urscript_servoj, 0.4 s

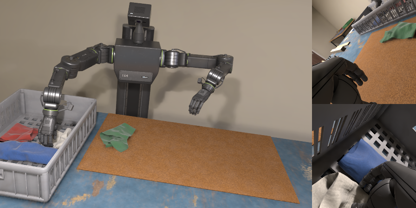R joints 91 31 -106 34 98 -62 14, 688 -354 46, -27 5 -96, 95 -17 -28, 31, tips 13 18 105, 18 61 105, 3 61 105, -10 61 102, -23 63 92. L joints 112 77 -109 108 109 -48 -20, 507 290 148, 10 -10 -99, -70 70 -14, 40, tips 13 -13 104, 17 -65 105, 4 -66 105, -11 -66 102, -23 -67 91. Torso joints 619. Base. Camera 1892 -55 807, -90 10 -41, 6 99 10
servoj([1.5960, 0.5357, -1.8437, 0.5932, 1.7165, -1.0865, 0.2415]) # right
rq_move(158) # right
set_thumb([0.013, 0.018, 0.105]) # right
set_index([0.018, 0.061, 0.105]) # right
set_middle([0.003, 0.061, 0.105]) # right
set_ring([-0.010, 0.061, 0.102]) # right
set_little([-0.023, 0.063, 0.092]) # right
servoj([1.9589, 1.3512, -1.9018, 1.8866, 1.9107, -0.8371, -0.3514]) # left
rq_move(127) # left
set_thumb([0.013, -0.013, 0.104]) # left
set_index([0.017, -0.065, 0.105]) # left
set_middle([0.004, -0.066, 0.105]) # left
set_ring([-0.011, -0.066, 0.102]) # left
set_little([-0.023, -0.067, 0.091]) # left
set_torso([0.619])
set_base([0.000, 0.000, 0.0000])

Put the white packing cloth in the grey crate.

servoj([1.6042, 0.5337, -1.8394, 0.5878, 1.7157, -1.0980, 0.2373]) # right
set_thumb([0.013, 0.018, 0.104]) # right
set_thumb([0.013, -0.013, 0.105]) # left
set_index([0.018, -0.065, 0.105]) # left
set_little([-0.023, -0.068, 0.092]) # left
set_base([0.000, 0.000, 0.0001])
